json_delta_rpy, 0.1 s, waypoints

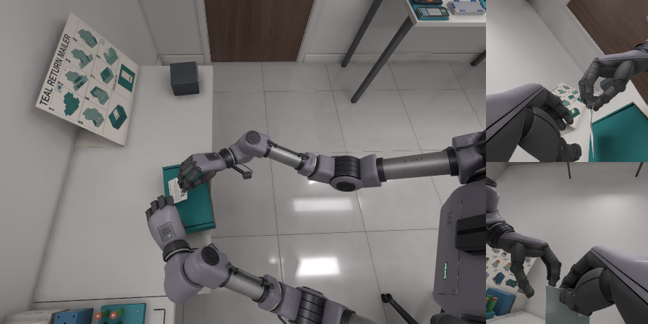R 723 84 966, 37 81 -44, 47 25 85, 0, tips 15 47 123, 21 55 125, 5 58 125, -11 55 120, -31 59 109. L 731 157 969, 44 -37 -82, -62 53 -57, 30, tips 15 -25 125, 22 -69 125, 5 -69 125, -13 -70 121, -33 -70 109. Base. Camera 500 231 1667, 13 -38 -91, -92 -39 3

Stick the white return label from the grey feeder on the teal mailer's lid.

{"right": {"position": {"x": -4.4, "y": -1.5, "z": -25.9}, "rotation": {"roll": 0.0, "pitch": 0.0, "yaw": 0.4}, "thumb": {"thumb_x": 3.9, "thumb_y": 19.1, "thumb_z": -9.3}, "index": {"index_x": -2.0, "index_y": -25.5, "index_z": -13.7}, "middle": {"middle_x": 0.0, "middle_y": -9.5, "middle_z": -4.9}, "ring": {"ring_x": 0.0, "ring_y": -2.8, "ring_z": -1.4}, "little": {"little_x": 0.0, "little_y": -1.0, "little_z": 0.0}}, "left": {"position": {"x": -0.2, "y": 0.0, "z": -0.2}, "grip": 0.32, "thumb": {"thumb_x": -0.2, "thumb_y": -0.8, "thumb_z": -0.6}, "index": {"index_x": -0.2, "index_y": -0.4, "index_z": 0.7}, "middle": {"middle_x": 0.0, "middle_y": -0.1, "middle_z": 0.4}, "ring": {"ring_x": -0.3, "ring_y": 0.1, "ring_z": 0.0}, "little": {"little_x": -0.2, "little_y": 0.2, "little_z": 0.0}}, "base": {"forward": 0.1, "left": 0.0, "turn_left": 0.0}}
